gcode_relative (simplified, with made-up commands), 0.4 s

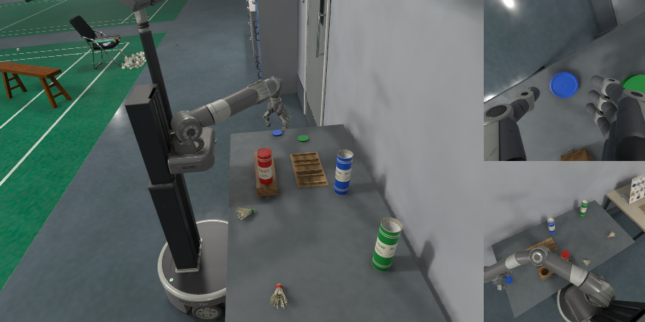R 513 544 64, 2 -2 -100, 85 -53 2, 92, tips 0 -59 176, 30 56 178, 0 57 178, -30 56 178. Base. Camera 351 -1265 1133, -4 81 -59, 100 -2 -9

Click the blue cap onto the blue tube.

G91 G1 X0.5 Y-0.8 Z-12.2 A0.0 B0.0 C0.0 S91.7
